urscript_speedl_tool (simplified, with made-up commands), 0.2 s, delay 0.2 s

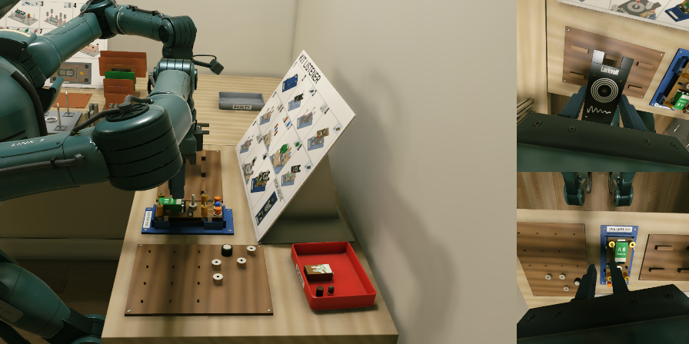R -116 490 863, 0 100 1, -33 -1 94, 24. L -147 473 1114, 0 100 0, 9 0 -100, 57. Base. Camera 584, 3 46 89, 100 -7 0

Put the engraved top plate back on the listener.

right: speedl(in_tool([0.054, -0.220, -0.001, 0.02, 0.01, -0.73]), a=5)
right: rq_move(199)
left: speedl(in_tool([0.025, 0.208, 0.008, 0.00, 0.00, 0.00]), a=5)
left: rq_move(136)
set_base([0.000, 0.000, 0.00])
